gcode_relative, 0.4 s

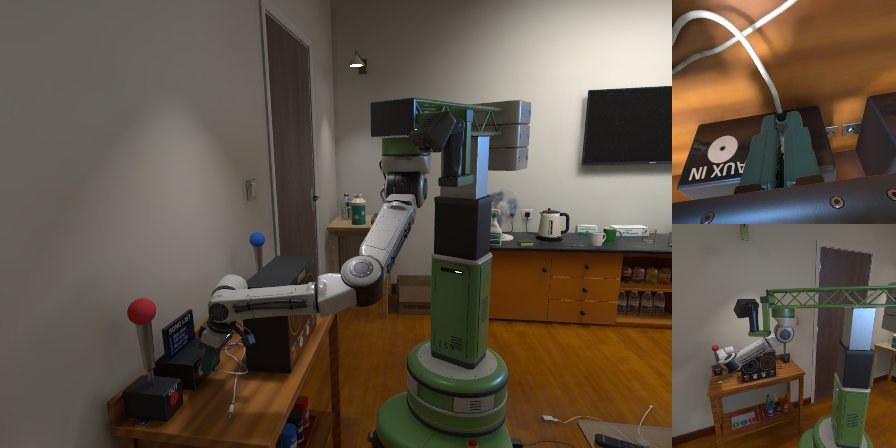R 869 -273 811, 17 -32 -93, 87 49 -1, 9. Base. Camera 1360 616 1376, -74 -64 -20, -65 76 -3

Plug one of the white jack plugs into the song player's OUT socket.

G91 G1 X3.1 Y-5.5 Z0.7 A0.0 B-0.4 C-0.1 S0.0
M100 (base) -0.2 0.2 0.1
